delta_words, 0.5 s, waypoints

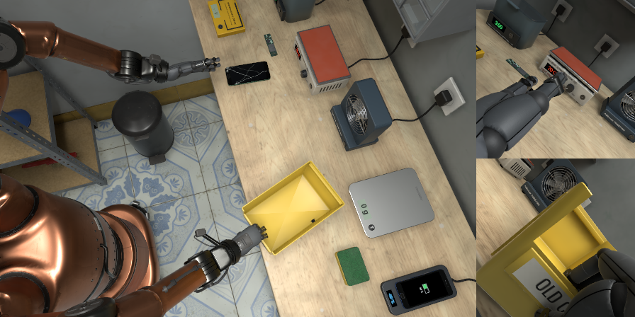R 54 982 86, 32 92 20, 78 -38 49, 0, tips 11 29 103, 17 41 105, 4 42 105, -11 43 104. L -85 856 485, 80 22 -57, -50 -30 -81, 40, tips 58 -73 72, 29 -123 78, 5 -129 85, -19 -124 78. Camera 1900, 0 96 29, 100 0 0

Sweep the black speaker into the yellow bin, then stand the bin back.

R down 3 open 25t501492501i501517501m500516500r501516499 L right 0 open 1t499499500i500500500m500498496r500500500
